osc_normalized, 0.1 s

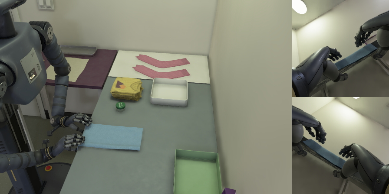R 289 -31 -11, 92 26 -28, 26 11 96, 62, tips 15 8 124, 21 85 125, 4 85 125, -13 86 121, -28 88 109. L 286 82 -10, 92 -26 -29, -27 12 -96, 62, tips 15 -8 124, 21 -85 125, 4 -85 125, -12 -86 122, -26 -82 111. Base. Camera 718 -981 1042, -9 79 -60, 99 12 1

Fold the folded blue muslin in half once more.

[0.017, 0.001, 0.011, 0.000, 0.000, 0.000, -0.29, 0.000, 0.000, 0.000, 0.000, 0.000, 0.000, 0.000, 0.000, 0.000, 0.000, 0.000, 0.000, 0.000, 0.000, 0.000, 0.016, -0.002, 0.011, 0.000, 0.000, 0.000, -0.28, 0.000, 0.000, 0.000, 0.000, 0.000, 0.000, 0.000, 0.000, 0.000, 0.000, 0.000, 0.000, -0.002, -0.014, -0.002, 0.000, 0.000, 0.000]
